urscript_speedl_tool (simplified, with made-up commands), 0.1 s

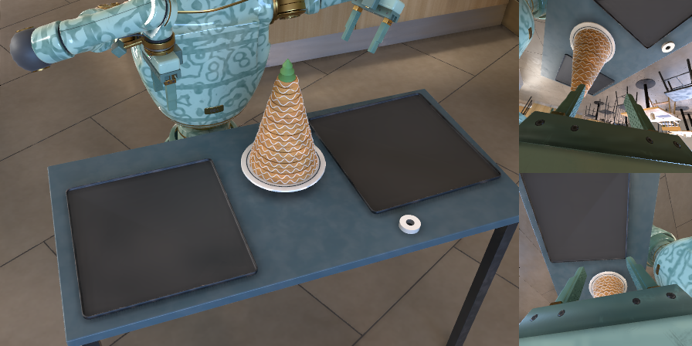R -210 759 1076, -1 100 1, -48 -2 88, 72. L 243 713 1236, -41 82 -41, 70 -1 -72, 70. Base. Camera 1084, 0 68 73, 100 0 0

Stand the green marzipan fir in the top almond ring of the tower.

right: speedl(in_tool([0.000, 0.000, 0.000, 0.00, 0.00, 0.00]), a=5)
right: rq_move(88)
left: speedl(in_tool([0.014, 0.011, 0.004, 0.00, 0.00, 0.00]), a=5)
left: rq_move(93)
set_base([0.000, 0.000, 0.00])
